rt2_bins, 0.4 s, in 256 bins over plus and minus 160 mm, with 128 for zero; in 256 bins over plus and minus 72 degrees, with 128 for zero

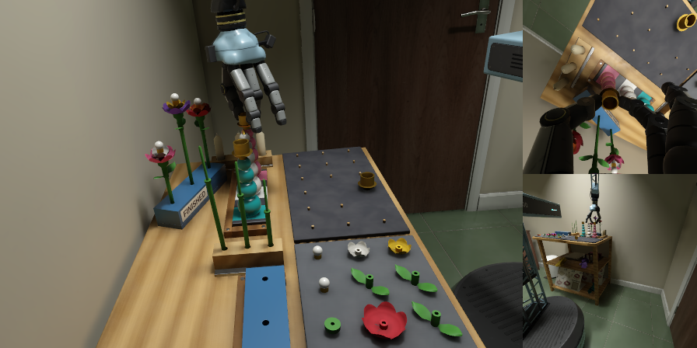R 307 749 983, -5 -1 -100, -96 -26 5, 23, tips 0 -24 175, 30 95 176, 0 22 177, -30 94 176. Base. Camera -502 951 1252, 86 -24 -46, -32 -94 -10

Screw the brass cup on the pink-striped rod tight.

0 128 127 128 128 128 83 242 128 128 128 128 128 128 128 128 128 128 128 128 128 128 128
